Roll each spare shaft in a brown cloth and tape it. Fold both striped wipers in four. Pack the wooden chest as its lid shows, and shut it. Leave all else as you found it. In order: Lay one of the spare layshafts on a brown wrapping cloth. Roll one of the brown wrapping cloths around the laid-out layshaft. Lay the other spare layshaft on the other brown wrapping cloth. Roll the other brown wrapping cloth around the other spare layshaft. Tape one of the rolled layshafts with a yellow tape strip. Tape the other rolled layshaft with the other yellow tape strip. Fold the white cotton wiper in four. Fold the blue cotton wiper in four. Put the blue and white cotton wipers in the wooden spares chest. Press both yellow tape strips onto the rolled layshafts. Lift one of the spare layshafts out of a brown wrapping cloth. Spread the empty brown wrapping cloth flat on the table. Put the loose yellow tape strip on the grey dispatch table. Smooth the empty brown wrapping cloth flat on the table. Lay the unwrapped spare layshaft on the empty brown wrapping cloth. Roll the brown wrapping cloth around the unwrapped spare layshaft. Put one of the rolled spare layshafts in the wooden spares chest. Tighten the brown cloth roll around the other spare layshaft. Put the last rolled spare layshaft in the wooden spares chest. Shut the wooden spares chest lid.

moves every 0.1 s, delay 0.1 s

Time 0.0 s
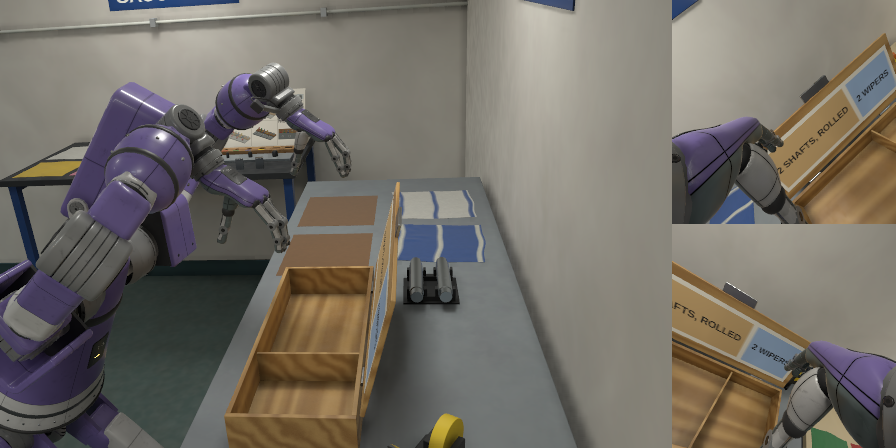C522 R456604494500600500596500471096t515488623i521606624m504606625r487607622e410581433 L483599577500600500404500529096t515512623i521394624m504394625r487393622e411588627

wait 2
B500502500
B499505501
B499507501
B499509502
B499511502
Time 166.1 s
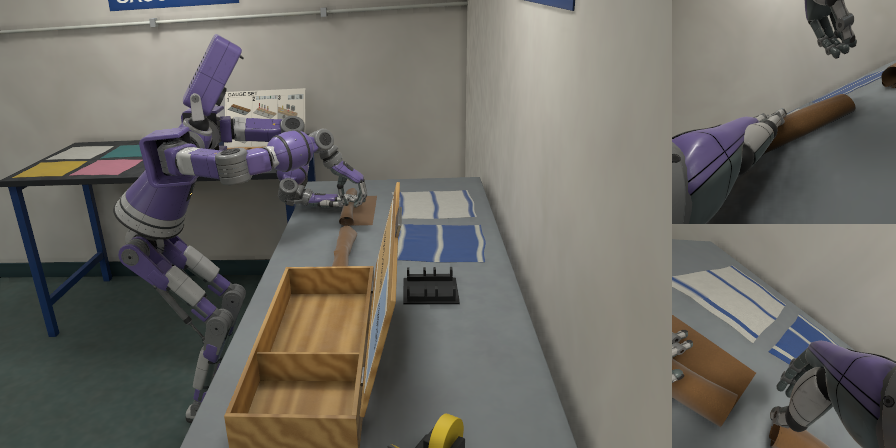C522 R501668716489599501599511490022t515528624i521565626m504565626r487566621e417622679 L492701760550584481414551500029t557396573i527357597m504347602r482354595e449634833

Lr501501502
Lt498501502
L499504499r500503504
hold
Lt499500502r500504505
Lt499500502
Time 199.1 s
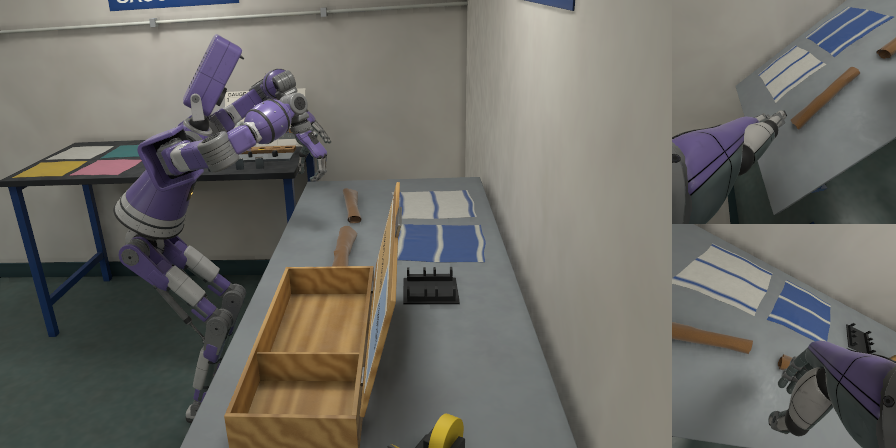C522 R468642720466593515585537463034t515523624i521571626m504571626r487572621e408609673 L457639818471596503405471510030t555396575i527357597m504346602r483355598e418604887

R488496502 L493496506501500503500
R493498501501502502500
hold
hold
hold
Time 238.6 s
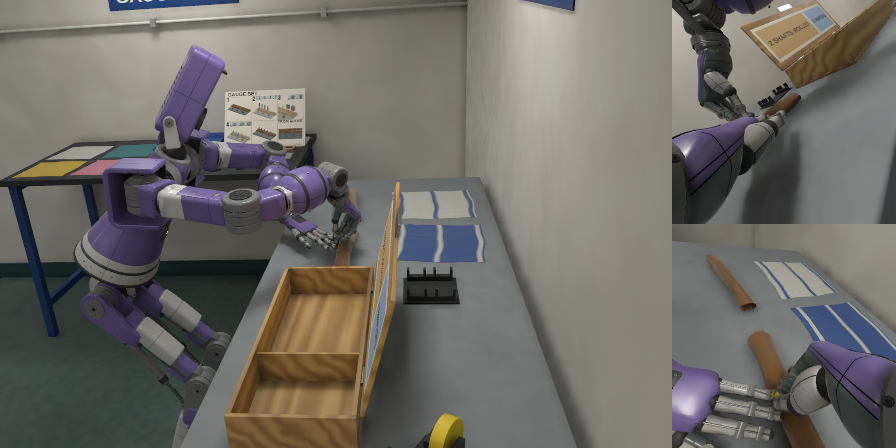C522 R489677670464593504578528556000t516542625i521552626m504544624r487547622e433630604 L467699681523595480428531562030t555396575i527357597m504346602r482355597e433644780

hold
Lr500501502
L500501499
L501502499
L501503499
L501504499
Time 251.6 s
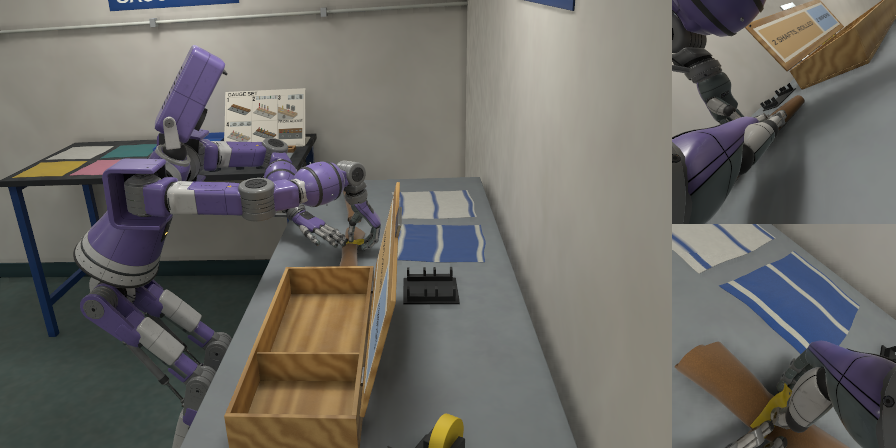C522 R504683670458590506591542500023t515527624i521565625m504566625r487566622e440630625 L474696680523595479429531563030t555396575i527357597m505347602r483355597e435641778

L500500500
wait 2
Ri500508500m500508500r501508500
hold
Ri500508500m500508500r500508500
Ri500509500m500509500r500509500
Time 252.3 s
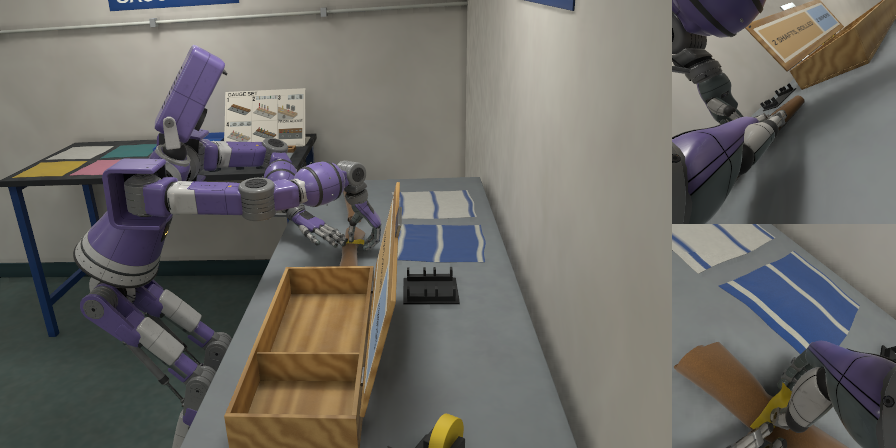C522 R505683670458590506591543500029t515527624i521570625m504571625r488571622e440630626 L474696680523595479429531563030t555396575i527357597m505347602r482355597e435641779

Ri500508500
Rm500505500
Rr500502500
hold
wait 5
L497499502
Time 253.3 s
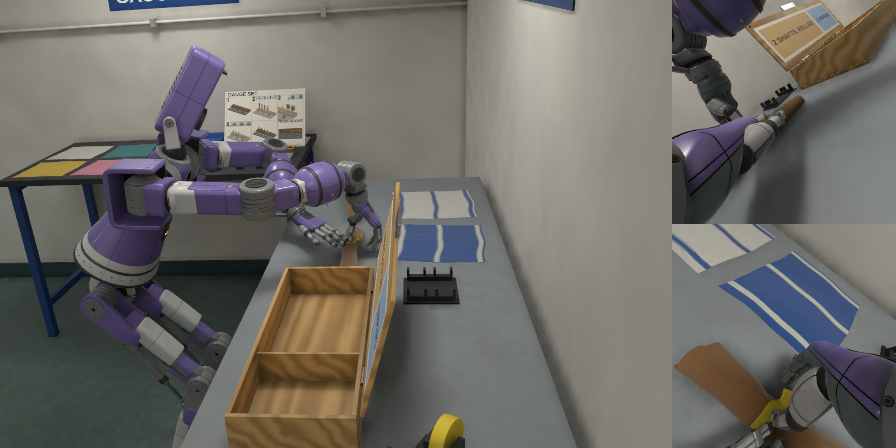C522 R505683670458590506591543500039t515527625i521580625m504580625r488580622e440630626 L474696680523595479429531563030t555396575i527357597m505347602r482355597e435641779

L494497505
R500501500499500497500 L491494508e496494508
R501499500498501494500t500503500 L488491511e494492511
R501497500497502493500 L486489514e491491514
R501496500497502493500 L484487516501499501500
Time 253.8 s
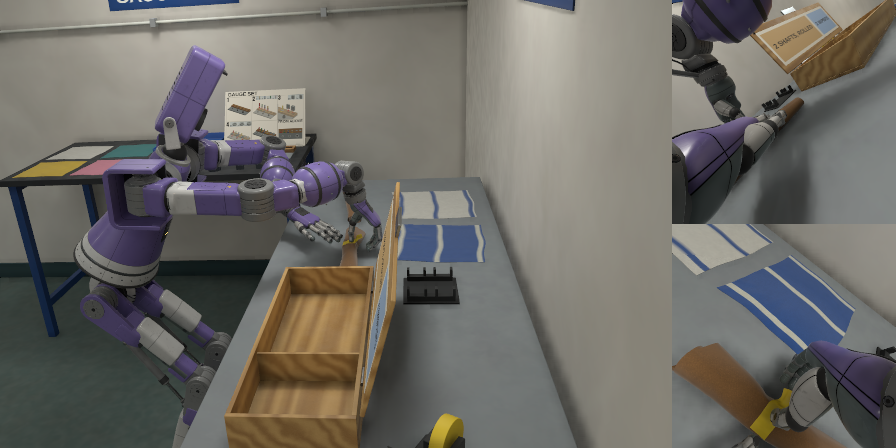C522 R505683670462592505593538498038t515528625i521580625m504580625r488580622e440630624 L469693683523595479429531563030t555396575i527357597m505347602r482355597e433639782

R500494501498501493500 L485486518502498502500
R499493500498501493500 L487485519503497503500
R499492500498502493500 L489484519504496504500
R500492500498502493500 L490484518504496504500
R499491501498502493500 L490484519504497504500
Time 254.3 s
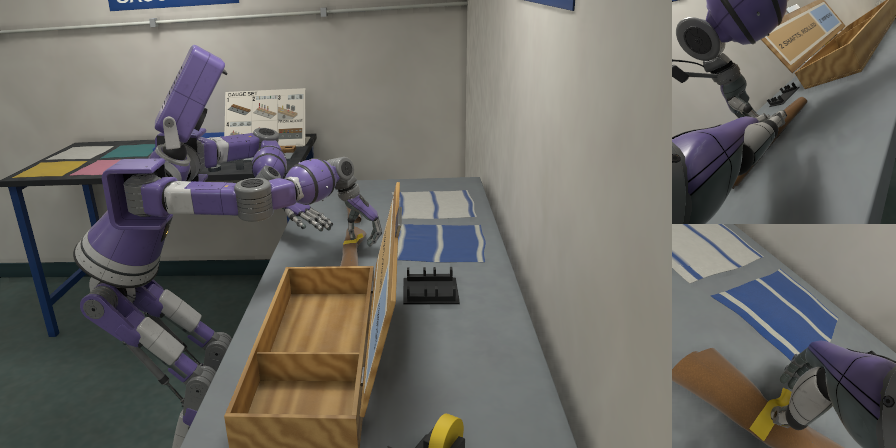C522 R505680670474597503596526494036t515529625i521580625m504580625r488580622e439628619 L462685693520597484425525561030t555396575i527357597m505347602r482355597e427634789

R498490501499502494500 L491484519504497505500
R496487501499502494500 L492483520504496505500
R494485502499502493500 L494482520504496505500
R492486502499502493500 L495482519504497504500
R491489502499502494500 L497482517503498504500
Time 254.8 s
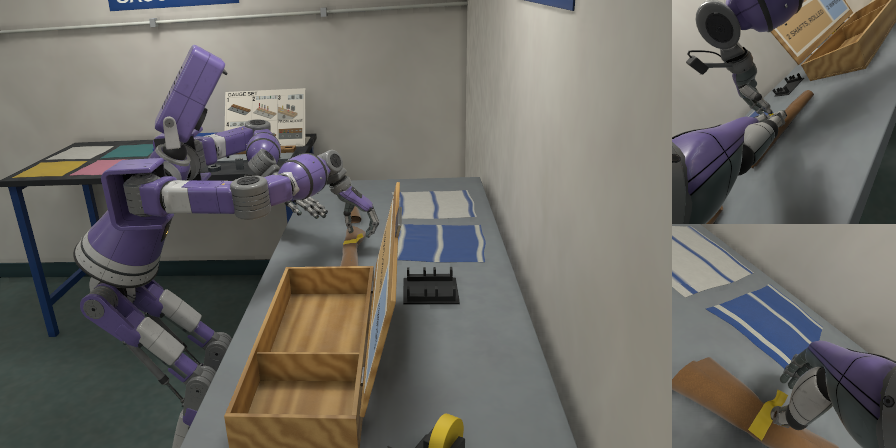C522 R504673671487599501599513490036t515529625i521580625m504580625r488580622e438625615 L457676703513599491419515557030t555396575i527357597m505347602r482355597e421626795

R494494501499501497500 L498489510502499503500
L500496504501499502500
R500500500 L500500500e501494500
Le501495499
hold
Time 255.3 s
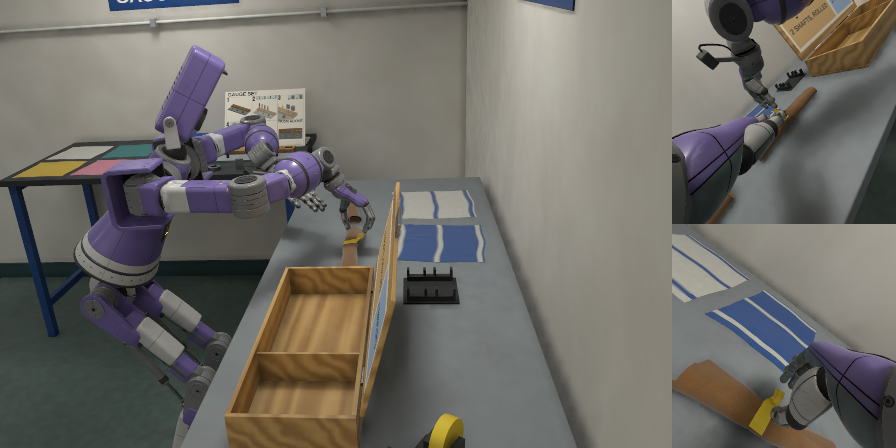C522 R502671671491600501599509489036t515529625i521580625m504580625r488580622e437624612 L456673706509599494418511556030t555396575i527357597m505347602r482355597e418623798

hold
hold
hold
R492501501t500486500i500498500m500499500r500499500 L499492508502500502500
R485502502t500485500i500499500 L498484515504499504500
R482503503 L498479518504498505500
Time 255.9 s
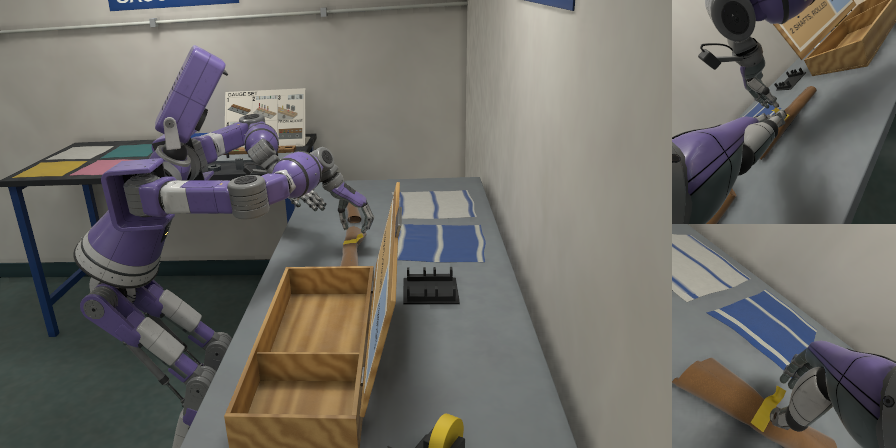C522 R500671671491600501599509489042t515523625i521580625m504580625r488580622e437624612 L456671709507600495417509556030t555396575i527357597m505347602r482355597e417621798

R483505502500500501500 L498479518504498506500
R489510502501500503500 L499478517504499506500
R495515501501500505500 L499479517504499506500
R501514500501500505500 L500478517504499506500
R505509499501500505500 L501479516504499506500
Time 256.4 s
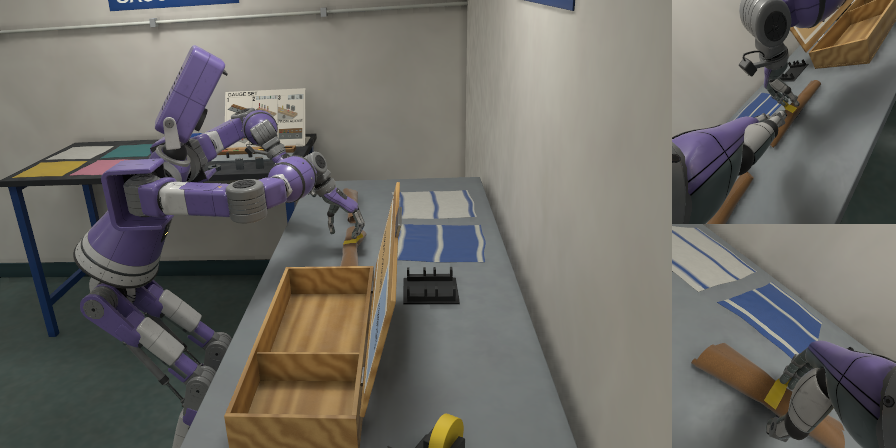C522 R494677672486599502598514489050t515514625i521579625m504579625r488580622e436626610 L454659719496600502416495554030t555396575i527357597m505347602r482355597e410616802

R507505499501500505500 L501480514504499505500
R507505499500500504500 L501482512504499504500
R506505499500500504500 L501486509503499504500
R505505499501500504500 L501490506
R504505499501500504500 L501495503
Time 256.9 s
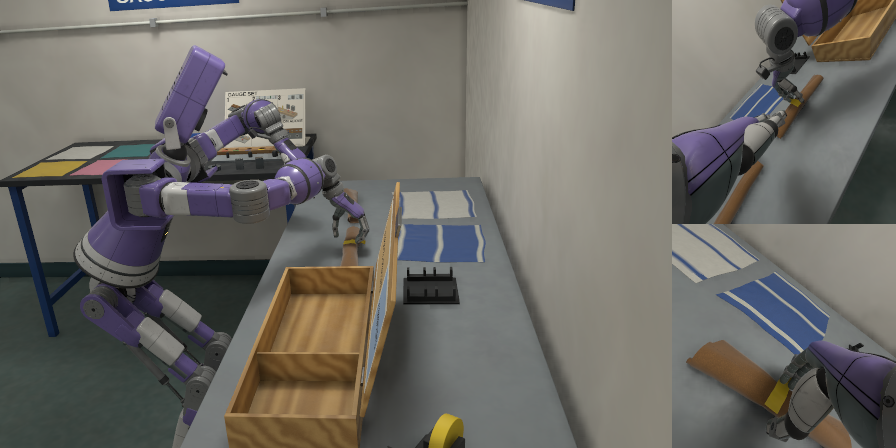C522 R497679672478597502597522489050t515514625i521579625m504579625r488580622e437628613 L454650724489599507416487552030t555396575i527357597m505347602r482355597e409614802

R503505499501500504500
R503504500501500504500
R503504500500500504500
R502506500500500504500
R501508500501500504500
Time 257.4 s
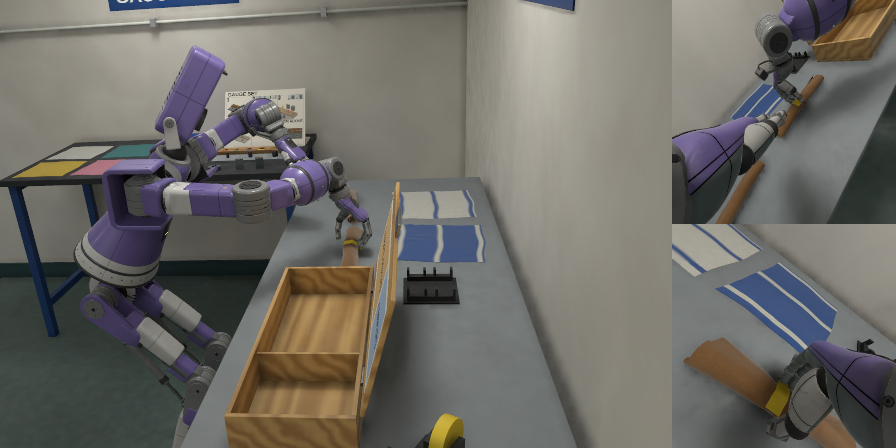C522 R498681672471596503595529489050t515514625i521579625m504579625r488580622e438628616 L454650725489599507416487552030t555396575i527357597m505347602r482355597e409614802

R500510500501500504500
R499510500500500503500
R498508500500500502500
hold
hold
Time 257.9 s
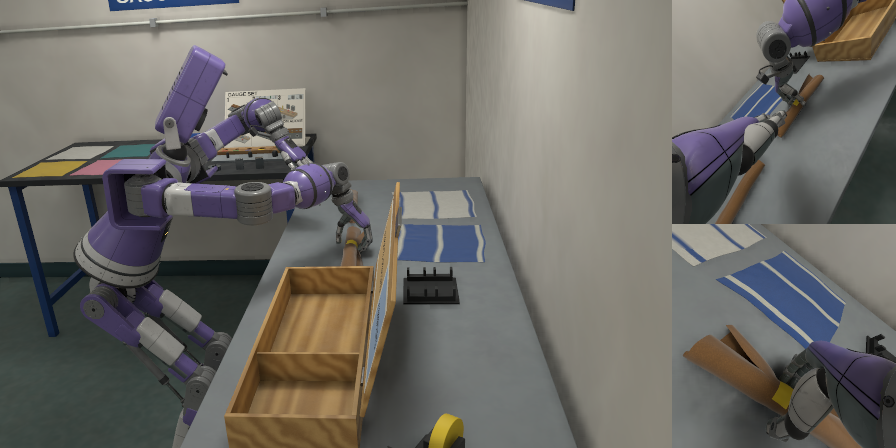C522 R498685672466594504594534490051t515514625i521580625m504580625r488580622e438630618 L454650725489599507416487552030t555396575i527357597m505347602r482355597e409614802

hold
hold
Ri500499500
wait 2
R500503499500500499500
Rm500498500
R500504498499500498500
hold
